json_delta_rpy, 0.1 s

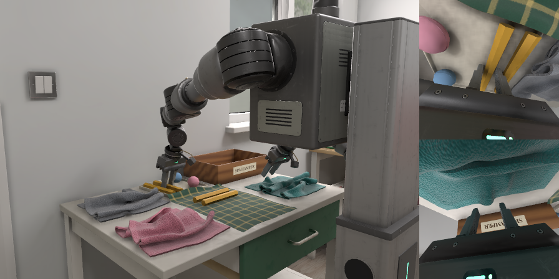R 490 -353 44, 57 0 -82, -1 100 0, 45. L 682 30 27, 27 3 -96, -12 99 0, 27. Base. Camera -420 796 410, 74 -66 -15, -67 -74 0

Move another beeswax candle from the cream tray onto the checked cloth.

{"left": {"position": {"x": 0.1, "y": 0.1, "z": -2.2}}}
